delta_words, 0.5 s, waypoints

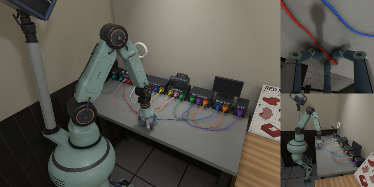R 18 785 828, 9 99 -12, 87 -14 -47, 27, tips 0 -20 131, 19 11 133, -19 11 133. Base. Camera 786, -2 54 84, 100 4 0

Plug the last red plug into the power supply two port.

R down 2 tipaway 0 close 9t500503502i496498500m505497500 B500500500
